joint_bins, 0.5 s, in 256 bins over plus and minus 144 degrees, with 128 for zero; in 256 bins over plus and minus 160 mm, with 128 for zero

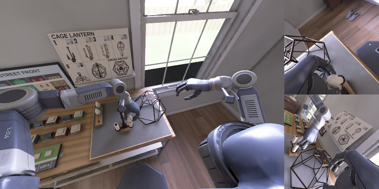R joints 97 58 -59 105 108 -87 -47, 383 -333 314, 22 27 -94, 60 72 35, 36, tips 15 21 124, 23 72 125, 6 72 125, -10 40 66, -21 39 59. L joints 10 90 -102 81 106 -67 -28, 406 -30 175, -9 36 -93, 13 93 35, 28, tips 16 -26 124, 24 -68 125, 6 -68 125, -9 -40 61, -20 -39 54. Torso joints 645. Base. Camera 110 -23 705, 65 -19 -74, -28 -96 0

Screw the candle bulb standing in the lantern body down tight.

128 128 128 128 128 128 128 94 128 128 128 128 128 128 128 128 128 128 128 128 128 128 128 120 127 130 121 129 112 81 34 128 128 128 128 128 128 128 128 128 128 127 125 127 127 127 128 128 128 128
